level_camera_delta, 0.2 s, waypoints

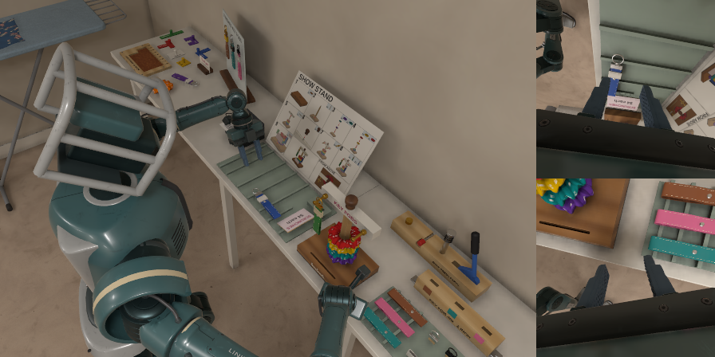R 197 1060 565, 24 86 45, 87 1 -49, 50. L -57 1026 1065, 23 91 -34, 85 -2 53, 43. Base. Camera 1932, 0 72 69, 100 1 0

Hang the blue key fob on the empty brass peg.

R500500500 L492527498494480496500 B500500500
